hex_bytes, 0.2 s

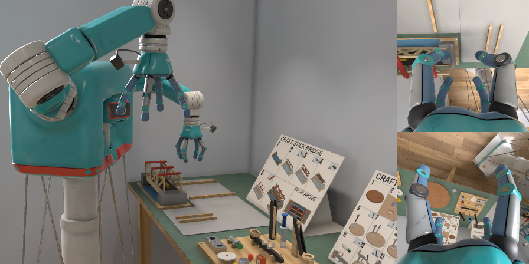R -94 153 1067, 0 100 0, 13 0 99, 126, tips 0 -73 123, 72 0 123, 0 72 123, -72 0 123. L -19 433 1826, 0 100 0, 90 0 -44, 60, tips 0 37 123, 37 0 123, 0 -37 123, -37 0 123. Base. Camera 633, 0 18 98, 100 -2 0

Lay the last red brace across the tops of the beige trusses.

done
